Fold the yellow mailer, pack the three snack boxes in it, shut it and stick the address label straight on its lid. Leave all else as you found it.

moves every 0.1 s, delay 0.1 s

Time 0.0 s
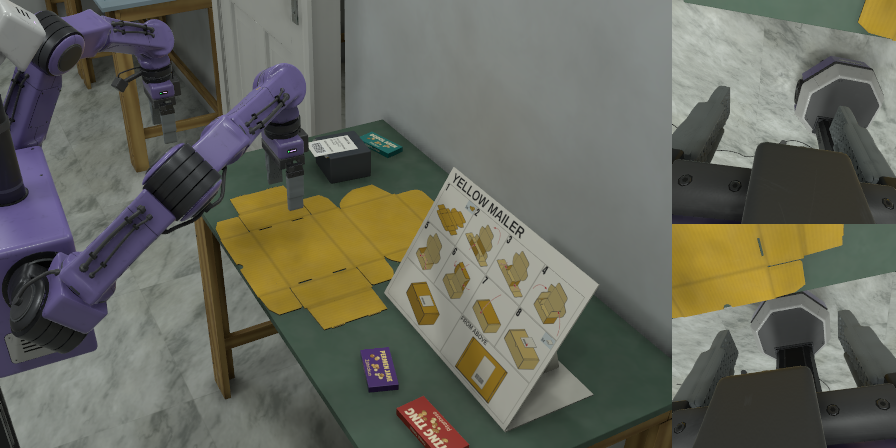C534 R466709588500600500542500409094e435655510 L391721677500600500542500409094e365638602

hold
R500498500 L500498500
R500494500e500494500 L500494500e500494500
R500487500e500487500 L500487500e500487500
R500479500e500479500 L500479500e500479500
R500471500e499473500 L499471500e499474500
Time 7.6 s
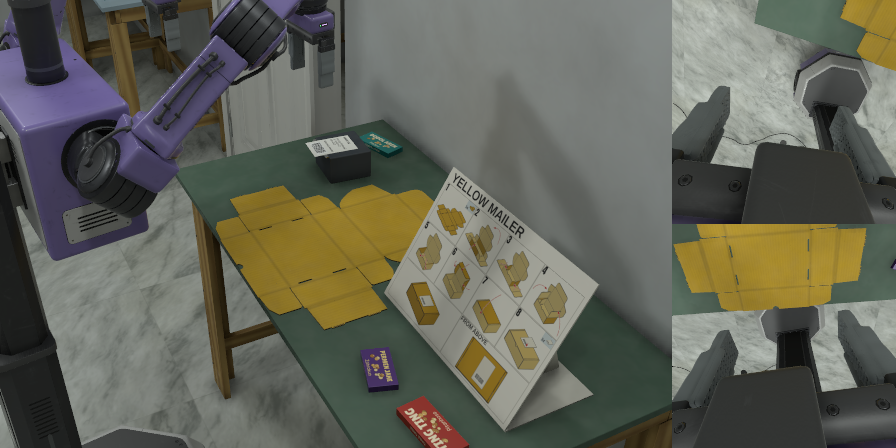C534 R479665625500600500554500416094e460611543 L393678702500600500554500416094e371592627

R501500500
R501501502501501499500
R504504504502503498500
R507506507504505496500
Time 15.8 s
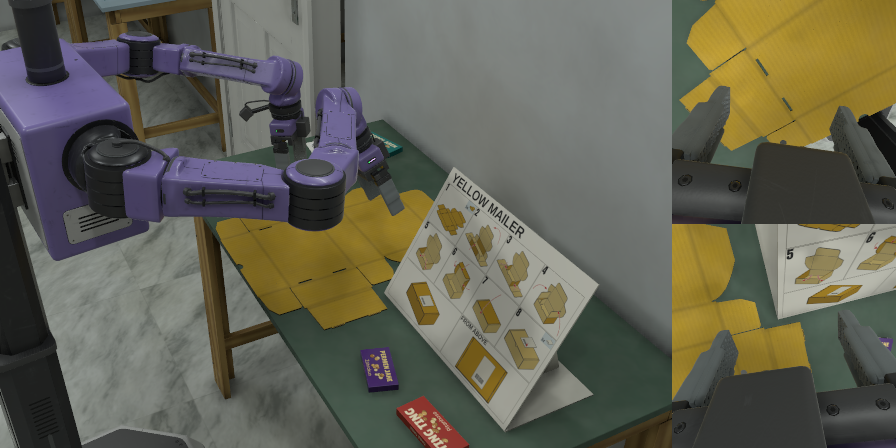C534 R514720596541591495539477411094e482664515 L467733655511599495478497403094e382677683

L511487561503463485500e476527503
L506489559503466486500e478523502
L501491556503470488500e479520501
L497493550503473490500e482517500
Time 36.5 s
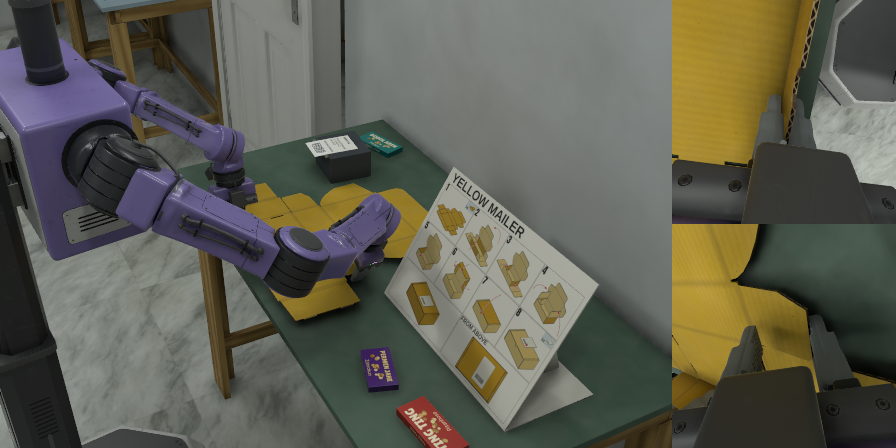C534 R497768608479587545536550421045e474692512 L436767633511597477410500457007e358695685

R493483515493500497500
R490477521491500496500 L500505499
R489476525490500495500
R487479527488499497500e505488532
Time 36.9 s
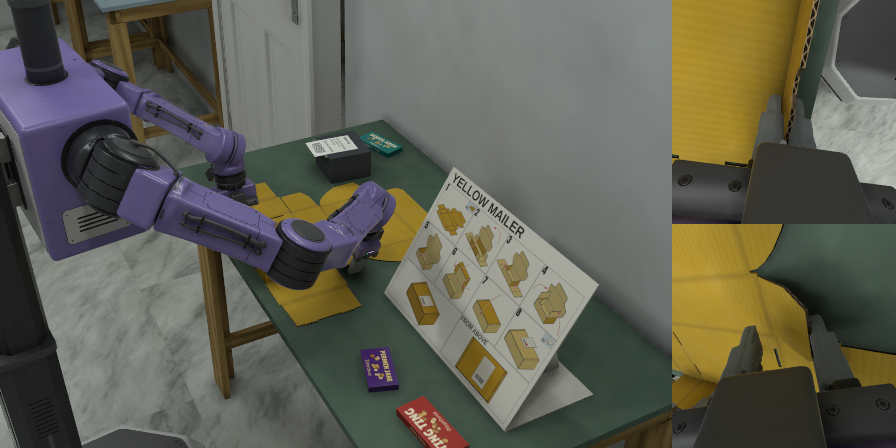C534 R496764612481589541537545419045e476690515 L436768633510597480410501457007e360695684

R486483529487498498500
R485491530485498499500
R484498531484498500500
R483507530485498500500
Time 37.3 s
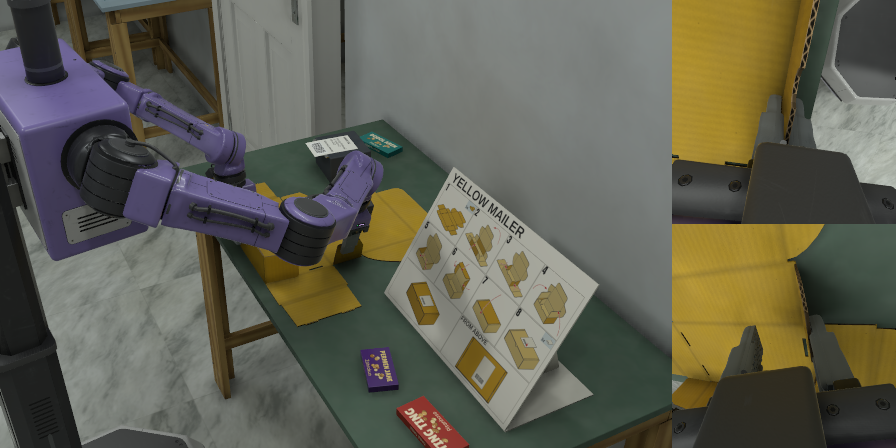C534 R492758620483594529540533414045e477686527 L436768633510597480410500457007e360695684

R483514529486498501500
R485520525488499500500e480505554 L500505499500501500500
R487523522490499499500e477508548
R490523518492500498500
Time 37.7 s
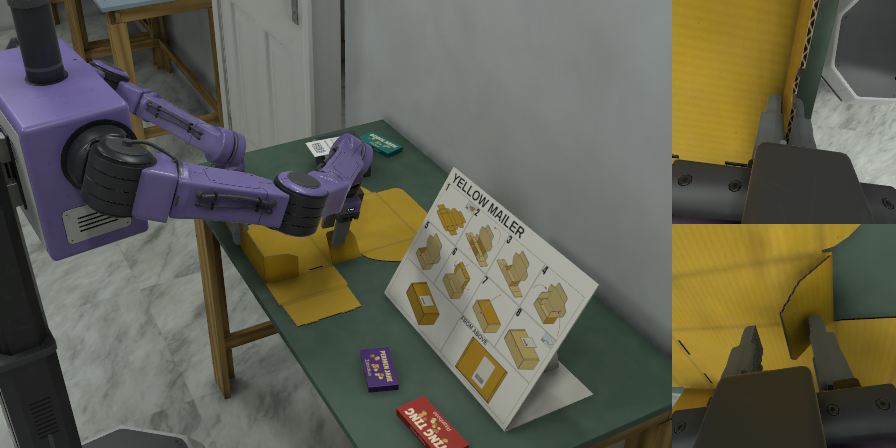C534 R486762630482598512541518411045e472686548 L436768633510597480410500457007e360695684

R492521513
R495514508497500499500
R499507503499500499500
R504494496499500497500
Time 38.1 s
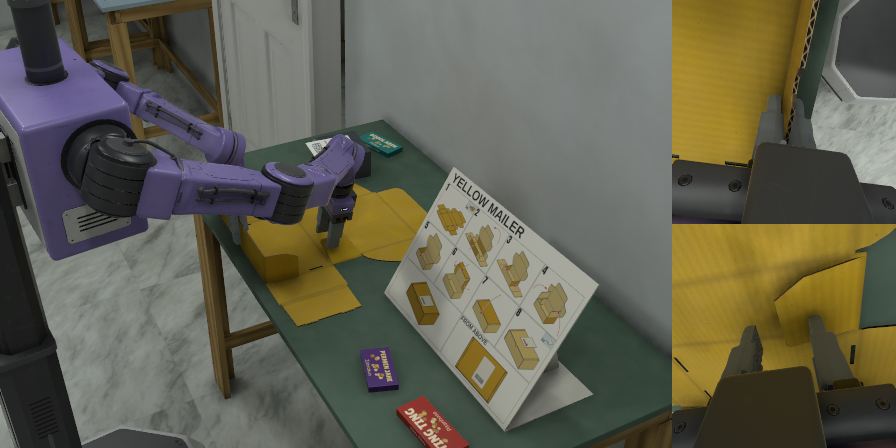C534 R484767634484598506542513410045e467687554 L436768633510597480410501457007e360695684

R509483489500500495500
R515476482499501490500
R517477479499501487500e521485470
R513484483499501489500
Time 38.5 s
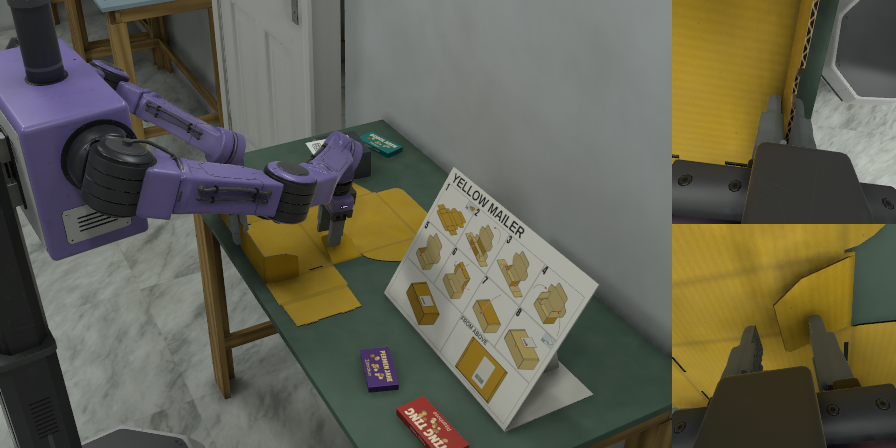C534 R485764631488599506542510410045e470685551 L436768633510597480410501457007e360695684

R508491490
hold
hold
hold
